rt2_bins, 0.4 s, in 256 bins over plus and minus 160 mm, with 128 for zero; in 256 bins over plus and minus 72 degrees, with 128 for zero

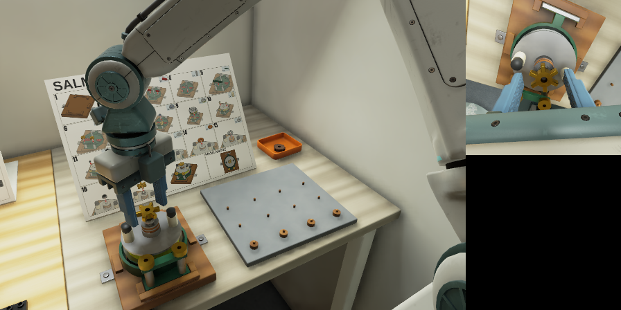R 485 181 904, -1 0 -100, 40 -92 0, 53. Base. Camera 53 256 1268, 74 -41 -53, -49 -87 -1

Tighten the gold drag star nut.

0 128 128 128 128 128 128 193 128 128 128
